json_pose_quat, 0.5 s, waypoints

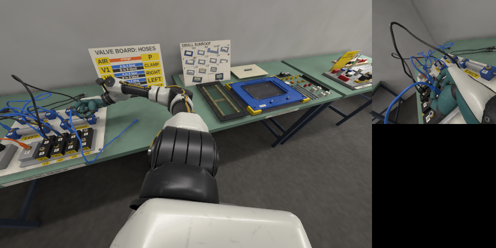R 524 -436 141, 31 88 -36, 95 -32 2, 2, tips 18 34 106, 19 57 107, 6 45 62, -10 43 55, -22 42 50. Base. Head -85 49. Camera 17 -84 577, 3 -65 -76, -100 -9 4
{"arm": {"position": [0.524, -0.436, 0.141], "rotation": [0.322, -0.668, -0.485, -0.462], "gripper": 0.002, "thumb": [0.018, 0.034, 0.106], "index": [0.019, 0.057, 0.107], "middle": [0.006, 0.045, 0.062], "ring": [-0.010, 0.043, 0.055], "little": [-0.022, 0.042, 0.050]}, "base": [0.000, 0.000, 0.000], "head": [-1.482, 0.853]}

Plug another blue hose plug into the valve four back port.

{"arm": {"position": [0.537, -0.420, 0.100], "rotation": [0.323, -0.677, -0.462, -0.473], "gripper": 0.000, "thumb": [0.020, 0.042, 0.102], "index": [0.020, 0.048, 0.101], "middle": [0.007, 0.045, 0.063], "ring": [-0.010, 0.044, 0.055], "little": [-0.021, 0.042, 0.051]}, "base": [0.000, 0.000, -0.001]}
